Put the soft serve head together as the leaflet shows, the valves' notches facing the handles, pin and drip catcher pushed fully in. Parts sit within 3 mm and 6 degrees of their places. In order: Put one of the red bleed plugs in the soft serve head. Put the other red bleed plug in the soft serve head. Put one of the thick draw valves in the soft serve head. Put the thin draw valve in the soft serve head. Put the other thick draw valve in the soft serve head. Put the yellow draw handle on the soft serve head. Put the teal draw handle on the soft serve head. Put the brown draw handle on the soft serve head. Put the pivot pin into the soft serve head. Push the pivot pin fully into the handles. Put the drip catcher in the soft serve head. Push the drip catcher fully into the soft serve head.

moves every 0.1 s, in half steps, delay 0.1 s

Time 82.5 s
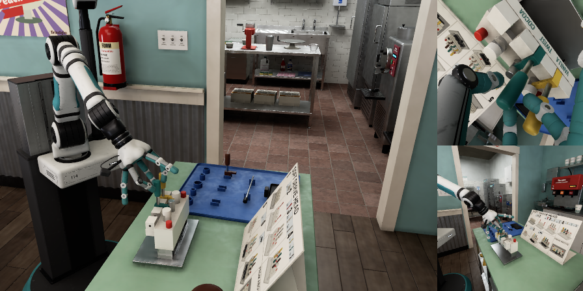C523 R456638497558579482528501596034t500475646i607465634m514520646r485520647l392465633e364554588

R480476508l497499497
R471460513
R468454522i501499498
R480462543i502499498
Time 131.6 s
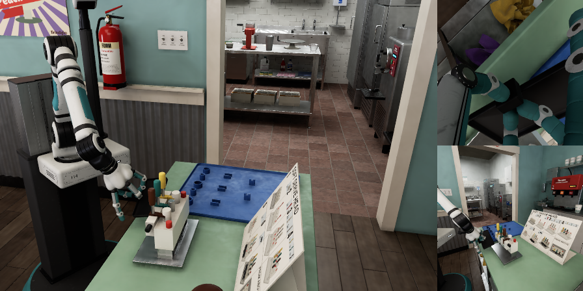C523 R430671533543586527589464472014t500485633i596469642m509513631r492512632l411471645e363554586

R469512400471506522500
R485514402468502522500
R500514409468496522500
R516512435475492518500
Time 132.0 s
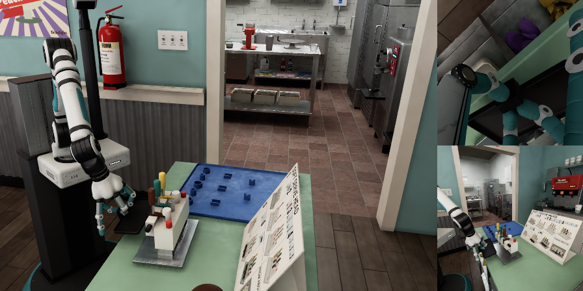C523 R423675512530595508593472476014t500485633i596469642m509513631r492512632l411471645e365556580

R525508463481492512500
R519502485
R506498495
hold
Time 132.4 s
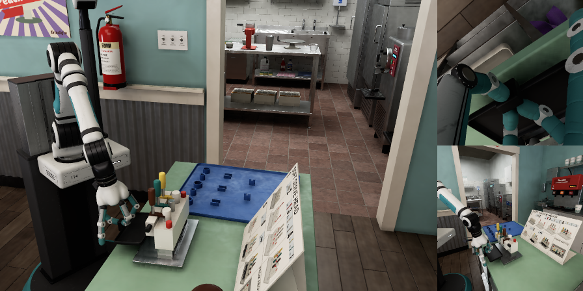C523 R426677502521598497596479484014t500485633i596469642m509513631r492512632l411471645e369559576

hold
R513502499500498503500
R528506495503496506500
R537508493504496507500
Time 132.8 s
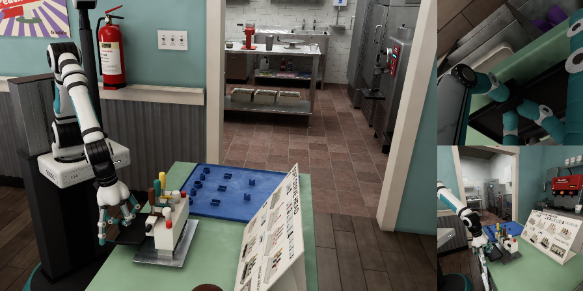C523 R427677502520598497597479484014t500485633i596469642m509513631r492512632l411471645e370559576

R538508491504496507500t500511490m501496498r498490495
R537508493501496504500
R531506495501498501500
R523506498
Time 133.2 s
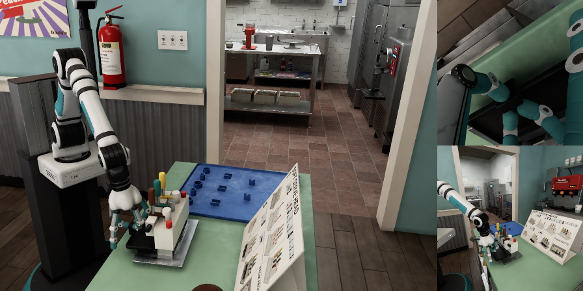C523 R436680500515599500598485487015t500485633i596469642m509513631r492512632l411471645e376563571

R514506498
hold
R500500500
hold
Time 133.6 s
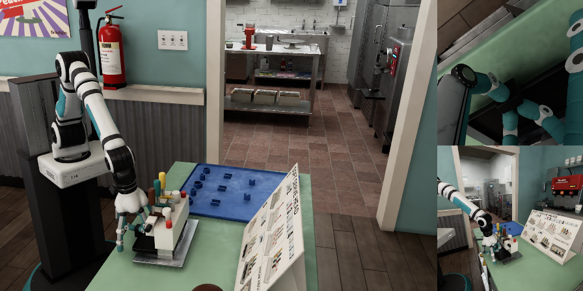C523 R440681500515599500598485487015t500485633i596469642m509513631r492512632l411471645e379565569

hold
Rt500508493m501497499r499492497
Rt500503498m500499500r499497499
Rt500499500m500501500r500501500
hold
Rt500499500m501501500r499501500
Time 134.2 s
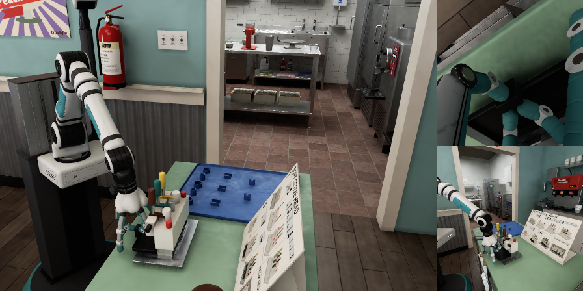C523 R440681500515599500598485487016t500484633i596469642m509514632r492513632l411471645e379565569

Rt500499500r499501500
hold
R499496501497500491500
R499494501495502480500
R497492503493504466500
R497492503492504456500
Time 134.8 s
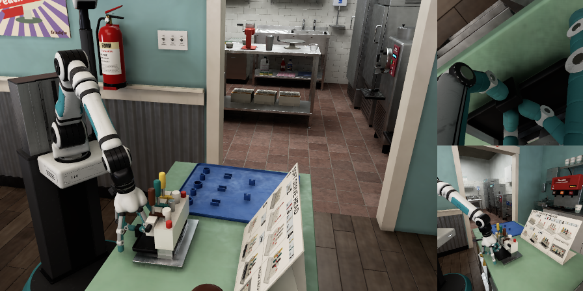C523 R440681500522598498597478487019t500483633i596469642m510515632r491514633l411471645e377563570

R496492501493502454500m500499500
R494492500493502457500i501500499r499500500l498500499
R494494500493502460500t500499499i507498495l490497495
R496496501493500460500i510497493l485495491
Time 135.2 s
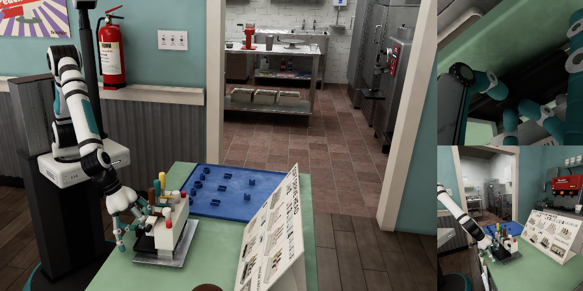C523 R441679500551586493585448487019t500483633i596469642m510514632r491514633l411471645e370560573

R500498500494500459500t500499500i511496492m500501501l486495491
R509498497493500460500i510497492l489496492
R516498496493500463500i507498494l490497492
R521498496494500473500
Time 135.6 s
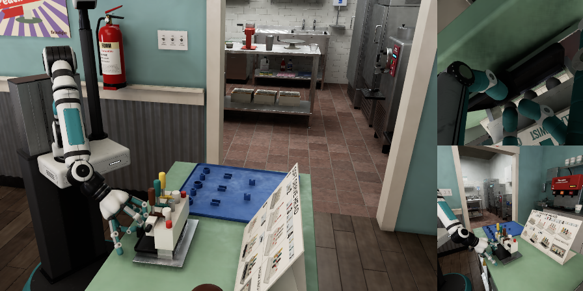C523 R442678500573567489566426489020t500482633i608465634m510514632r490514633l395466636e367561569

R526498495498500483500i503499497l495498495
R527498497499500490500
R523500498i502499498
R518498499i503499497l499500499
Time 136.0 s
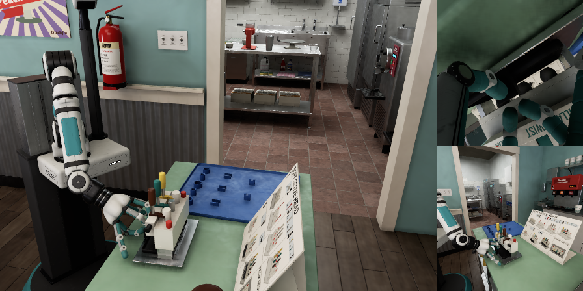C523 R447678499582556487555417491020t500482633i611464631m510515632r490514633l389464630e369564565

R513498499
R507498499i502499498
hold
R503498500499500499500
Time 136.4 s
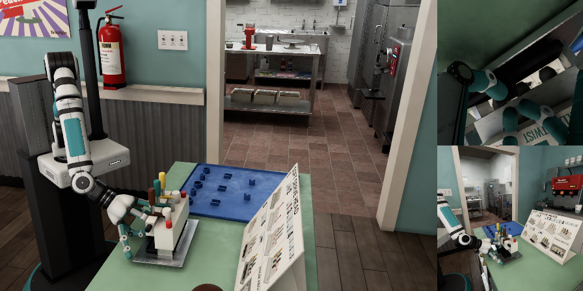C523 R450678498582555487555417491020t500482632i612464630m510515632r490514633l388463629e371565564

hold
hold
R487490501500500500500t500498501m502502500r498502500
R473476503501500504500t500494502m504505500r496505500
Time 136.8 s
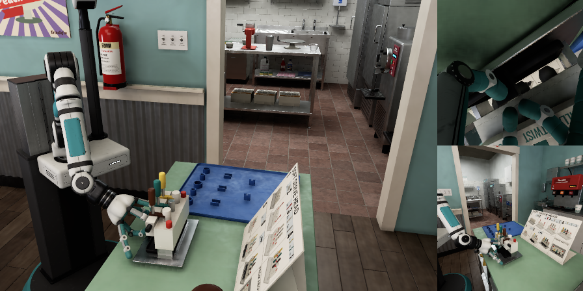C523 R450678498583555487554416492020t500482632i613463629m510515632r490514633l388463629e371565564

R466446499504500513500t500491501m506507500r494508500
R466418493504500521500t500489500m506509500r494509500
R471398489503498527500t500492499m505508500r495508500
R474392486503500530500
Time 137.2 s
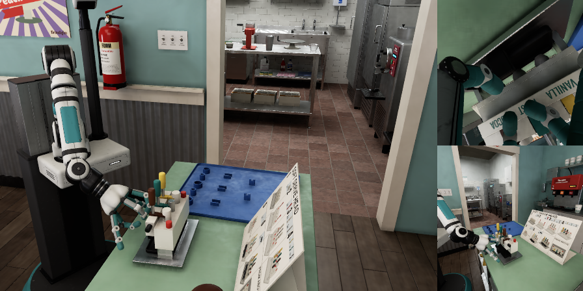C523 R444668498578562488561421490037t500473633i613463629m515521632r485521632l388463629e365559573

R475390488503500524500
R476392492502500517500t500499500r499501500
R476394498502500511500
R479402501
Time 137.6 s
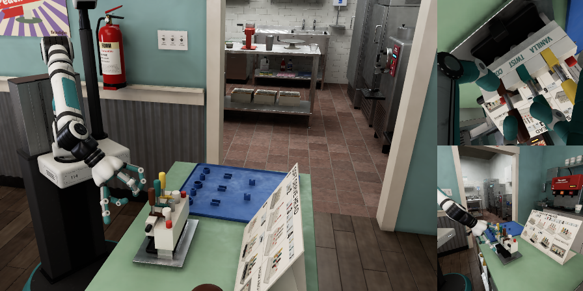C523 R438646495566574489574433489047t500468632i613463629m518526632r482526632l388464629e360554586

R483424502
R489450502
R494474500
hold
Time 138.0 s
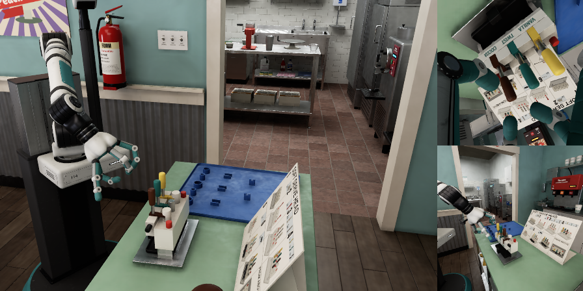C523 R435629496564576490575435488048t500468633i613463629m518526632r481526633l388464629e357553592

R499498501
R499500501500500500500
R499498501
hold
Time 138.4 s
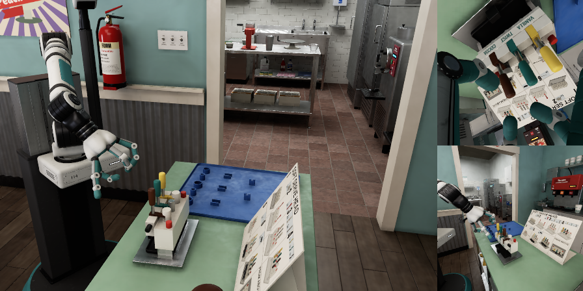C523 R435628496564576490575435488048t500468633i613463629m518526632r481526633l388464629e357553592

hold
hold
hold
hold
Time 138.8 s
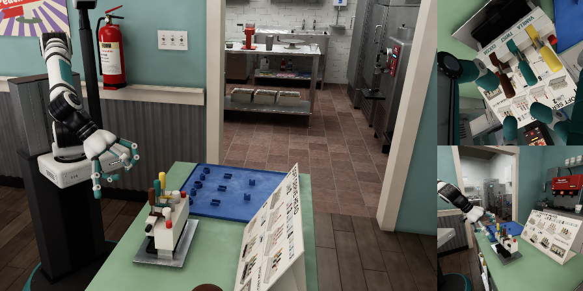C523 R435628496564576490575435488048t500468633i613463629m518526632r481526633l388464629e357553592

hold
hold
hold
hold
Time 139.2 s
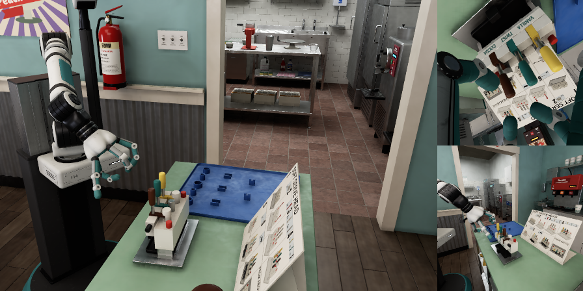C523 R435628496564576490575435488048t500468633i613463629m518526632r481526633l388464629e357553592

done
